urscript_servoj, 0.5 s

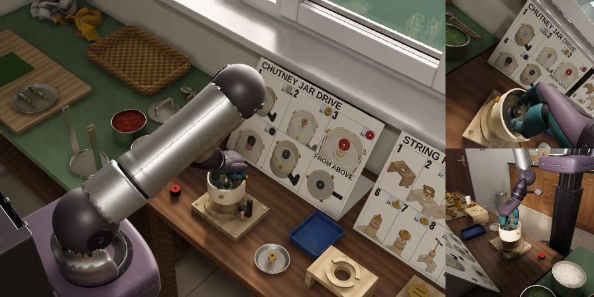R joints 5 67 32 108 41 -41 -49, 522 169 114, 0 0 -100, 100 7 0, 18, tips 15 24 124, 15 71 125, 6 43 74, -10 40 66, -22 39 60. Torso joints 821. Base. Camera -172 -655 1313, 45 55 -71, 77 -64 0
servoj([0.0953, 1.1670, 0.5616, 1.8856, 0.7195, -0.7121, -0.8586])
rq_move(208)
set_thumb([0.015, 0.024, 0.124])
set_index([0.015, 0.071, 0.125])
set_middle([0.006, 0.043, 0.074])
set_ring([-0.010, 0.040, 0.066])
set_little([-0.022, 0.039, 0.060])
set_torso([0.821])
set_base([0.000, 0.000, 0.0000])

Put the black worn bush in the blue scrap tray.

rq_move(235)
set_thumb([0.015, 0.031, 0.124])
set_index([0.015, 0.063, 0.125])
set_little([-0.021, 0.039, 0.060])
